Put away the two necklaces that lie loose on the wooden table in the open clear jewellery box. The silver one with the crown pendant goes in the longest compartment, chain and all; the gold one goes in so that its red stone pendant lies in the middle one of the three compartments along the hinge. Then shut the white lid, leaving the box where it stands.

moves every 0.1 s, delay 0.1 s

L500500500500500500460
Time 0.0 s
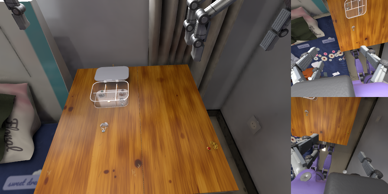C548 R538539316500600500600500506128e613494280 L422535326500600500600500506128e377496258

L503505500500499500460
L507514499500498500460e499506503
L513526499500495500500e498510504
L520538498500493500460e499509505
L524545497500491500460e501507507
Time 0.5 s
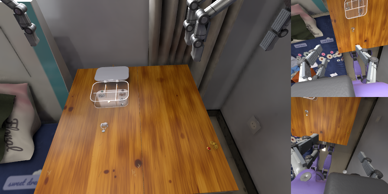C548 R538539316500600500600500506128e613494280 L426543325500600500599500511094e376498259

L525546498500490500460
L524546498500489499463
L523547497500488499500
L523546497500488499500
L524546498501488499500e510507518
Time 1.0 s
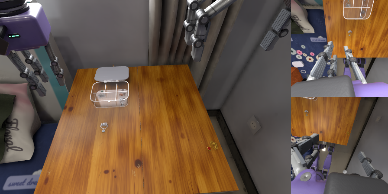C548 R538539316500600500600500505128e613494280 L439569324500600499595501532032e378503266

L523547498501488500500
L523546498500488500500
L522547498500488499500
L522547497501489499500e514515522
L520548497501489500500e514516521
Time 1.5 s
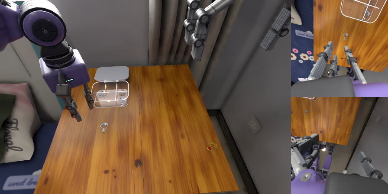C548 R538539315500600500600500505128e613494280 L451593323500600500586501551032e384509277

L519548498500490500500e517519523
L516545499500491499500
L512538499501493499500
L507528500501495500500
L503518500501497500500
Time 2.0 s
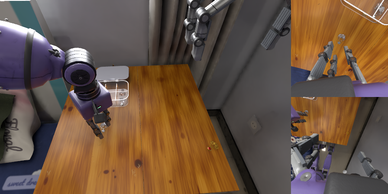C548 R538538315500600500600500505128e613494280 L461619322500600500575500566032e392519288

L501510500
hold
hold
L500500500500500500492
L499505500
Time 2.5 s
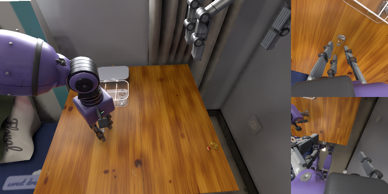C548 R538538315500600500600500505128e613494280 L462623322500600500574500567032e394522290

L499510500
L499510500
L500509499
L500508499e501501501
L500506500e503500502
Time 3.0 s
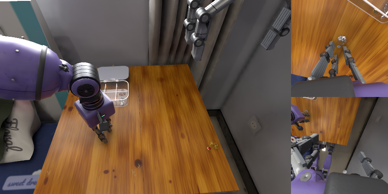C548 R538538315500600500600500505128e613494280 L461627322500600500574500567024e394525291

L500505500
hold
hold
hold
L500504500500500499490
L500503500500500499490
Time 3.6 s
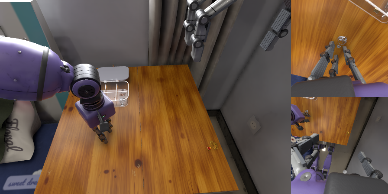C548 R538539316500600500600500506128e613495280 L461628322500600500574500567024e395525291

L500503500500500500490
hold
hold
hold
hold
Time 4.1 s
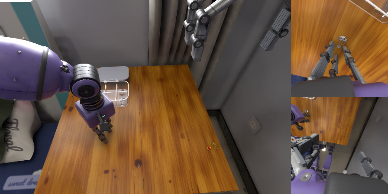C548 R538539316500600500600500505128e613494280 L461628322500600500574500567024e394525291

L500502500500500500490
hold
hold
L499491500
L499478500500499500497
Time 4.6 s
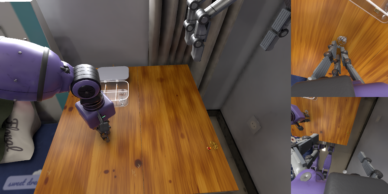C548 R538539316500600500600500505128e613494280 L461628322500600500574500567008e394525291

L501464501500496500500
L502455501500492500500e495477492
L502451502500487500500e495474491
L502451502499483500500e497476492
L503452502499482500500
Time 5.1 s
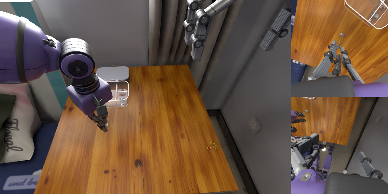C548 R538539316500600500600500505128e613494280 L462608322500600501565499576007e391515287

L503451504500481500500
L502451508500481500500
L501451514499481500500e503480496
L500452521499482500500e509479500
L499453527500482501500
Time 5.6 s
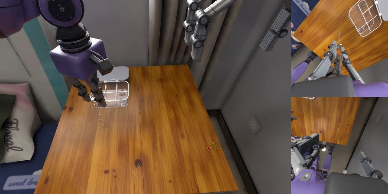C548 R538539316500600500600500506128e613494280 L463581326501600500534499594007e391504283

L498459533500481501500
L497467537500482500500
L496478539500485500500
L496486539500488500500
L497494534500492500500e518498513
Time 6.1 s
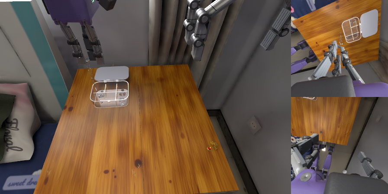C548 R538539315500600500600500505128e613494280 L461561342501600500504500600007e398497287

L498499527501495501500
L498501520501497501500
L498501514
L499501508
hold
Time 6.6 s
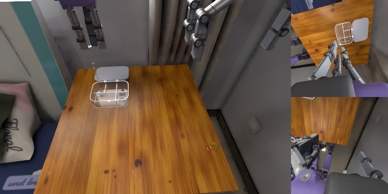C548 R538539315500600500600500505128e613494280 L460559357500600499491501600007e406498293

hold
hold
hold
hold
L499508500
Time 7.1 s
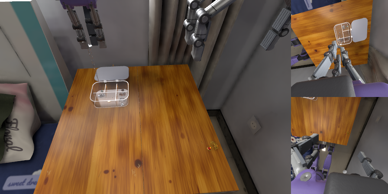C548 R538539315500600500600500505128e613494280 L460559358500600500491500600007e406498293

L498518500
L497531501
L497541501
L497545501e496517503
L496545501e497514503
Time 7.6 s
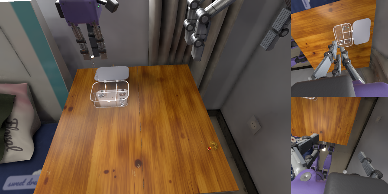C548 R538539315500600500600500505128e613494280 L459571359500600499491501600007e405503294

L496544500
L497545500501501500500
L496546500
L496544501
L498541501e503517505
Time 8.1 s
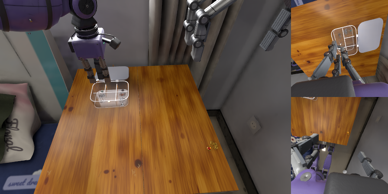C548 R538539316500600500600500506128e613494280 L457595359500600500492500600007e404514297

L500538500e505514505
L500534500
L500529500
L500523499
L500518500
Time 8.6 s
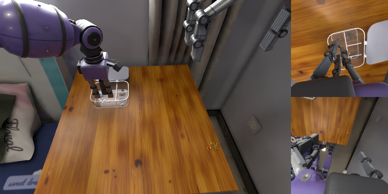C548 R538539316500600500600500505128e613495280 L456618359500600500492500600007e406524300

L499512500
L500507500500500500506
hold
L500501500
hold
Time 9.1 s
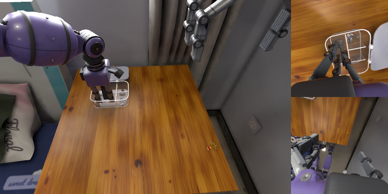C548 R538539316500600500600500505128e613494280 L456624359500600500492500600007e407527300

L500500500
hold
hold
hold
hold
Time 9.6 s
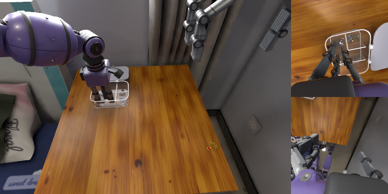C548 R538539316500600500600500505128e613495280 L456624359500600500492500600013e407527300

hold
hold
hold
hold
hold
